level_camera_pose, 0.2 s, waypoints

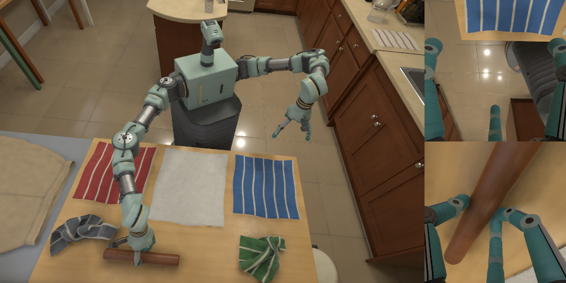R -193 961 160, -2 97 -26, 7 26 96, 24, tips 0 -46 146, 5 4 146, -5 4 146. L 390 745 609, 0 100 0, -89 0 -46, 142, tips 0 82 147, 71 -41 147, -71 -41 147. Base. Camera 1848, 6 82 58, 100 -7 0
R452740290498597474507526596024t500500500i500500500m500500500 L597686402500600500411500454142t500500500i500500500m500500500 B500500500

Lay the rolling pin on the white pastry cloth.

R452740290498597475508525596030t500529492i472483474m528483475
